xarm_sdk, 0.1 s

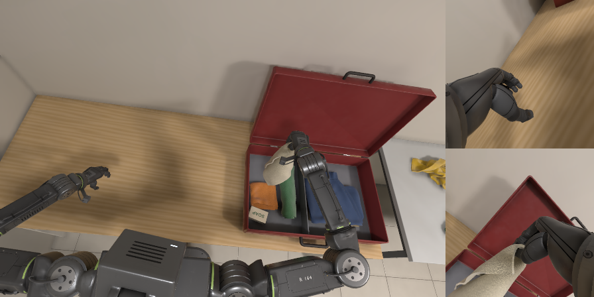R 566 -410 1196, 34 0 -94, 94 0 34, 0, tips 11 29 103, 17 38 104, 3 41 107, -11 39 103, -23 40 92. L 404 332 958, 0 0 -100, -91 42 0, 50, tips 12 -8 104, 17 -71 105, 3 -70 105, -11 -71 102, -23 -73 92. Base. Camera 112 -88 1965, 45 -7 -89, 7 -99 12
right.set_servo_cartesian([565.8, -410.2, 1195.7, 160.1, 0.1, 89.9])
right.set_gripper_position(0)
right.move_thumb(10.5, 29.1, 103.3)
right.move_index(17.3, 37.5, 103.9)
right.move_middle(3.5, 40.6, 106.7)
right.move_ring(-10.5, 38.7, 102.8)
right.move_little(-23.1, 40.2, 92.2)
left.set_servo_cartesian([403.9, 332.0, 957.5, -180.0, 0.1, -114.8])
left.set_gripper_position(523)
left.move_thumb(12.5, -8.4, 104.3)
left.move_index(17.5, -70.6, 105.0)
left.move_middle(3.1, -70.5, 104.9)
left.move_ring(-10.7, -70.6, 102.1)
left.move_little(-23.2, -72.7, 91.9)
base.move(0.0, 0.0, 0.0)

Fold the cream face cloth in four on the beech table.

right.set_servo_cartesian([565.5, -401.3, 1220.0, 156.1, -0.1, 89.9])
right.move_thumb(16.5, 57.2, 89.7)
right.move_index(15.4, 22.3, 95.6)
right.move_middle(4.4, 29.4, 99.7)
right.move_ring(-10.5, 38.4, 102.6)
right.move_little(-23.1, 40.9, 92.1)
left.set_servo_cartesian([403.7, 332.0, 957.6, -179.9, 0.0, -114.8])
left.set_gripper_position(522)
left.move_thumb(12.5, -8.2, 104.3)
left.move_index(17.4, -70.7, 105.0)
left.move_middle(3.2, -70.6, 105.0)
left.move_ring(-10.7, -70.8, 102.1)
base.move(0.0, -0.1, 0.0)
